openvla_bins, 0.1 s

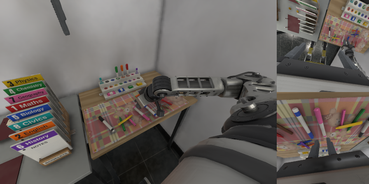R 10 63 537, -34 40 85, -75 43 -50, 25. L -220 -124 210, 0 77 64, 81 -37 45, 110. Base. Head -36 40. Camera 459, 0 -77 -64

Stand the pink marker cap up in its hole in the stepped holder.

129 134 128 127 129 127 57 128 128 128 128 128 128 255 128 128 128 128 128
